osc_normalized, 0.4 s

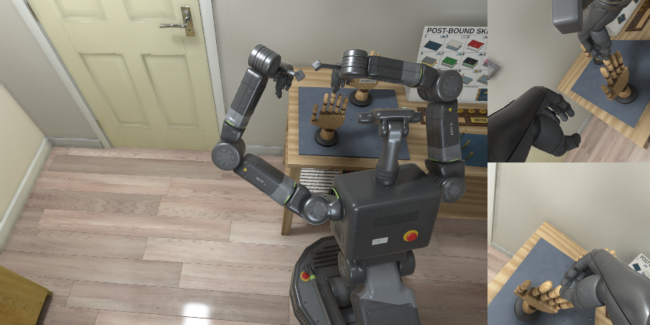R 479 64 1062, 0 0 -100, 96 -28 0, 0, tips 16 41 125, 21 53 124, 5 52 123, -12 67 122, -27 69 109. L 469 255 1101, 0 0 -100, -77 64 0, 29, tips 15 -25 125, 21 -69 126, 4 -69 126, -13 -69 122, -28 -71 109. Base. Camera -347 490 1917, 56 -6 -83, -16 -99 -4

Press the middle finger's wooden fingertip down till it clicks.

[-0.002, -0.003, -0.089, 0.000, 0.000, 0.000, 1.00, -0.010, -0.007, -0.004, -0.003, -0.019, -0.003, 0.000, 0.000, 0.000, 0.000, 0.000, 0.000, 0.000, 0.000, 0.000, 0.000, 0.000, 0.000, 0.000, 0.000, 0.000, 0.40, 0.000, 0.000, 0.000, 0.000, 0.000, 0.000, 0.000, 0.000, 0.000, 0.000, 0.000, 0.000, 0.000, 0.000, 0.000, 0.000, 0.000, 0.000]
